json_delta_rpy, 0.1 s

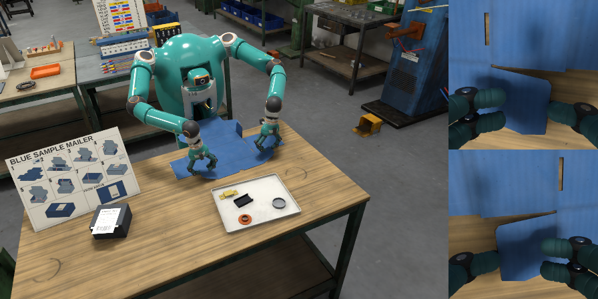R 571 -164 853, 1 14 -99, 2 99 14, 34, tips 0 -28 131, 12 23 130, -12 22 130. L 571 158 854, 0 -13 -99, 0 99 -13, 35, tips 0 29 132, 12 -23 131, -12 -22 131. Base. Camera 1585 -461 1739, -75 30 -59, 41 91 -7

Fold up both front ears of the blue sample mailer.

{"right": {"position": {"x": 0.2, "y": 9.1, "z": 9.5}, "rotation": {"roll": 0.7, "pitch": -0.1, "yaw": 0.3}, "grip": 0.19}, "left": {"position": {"x": 0.7, "y": -9.2, "z": 9.0}, "grip": 0.19, "thumb": {"thumb_x": 0.0, "thumb_y": -1.3, "thumb_z": -0.4}}}
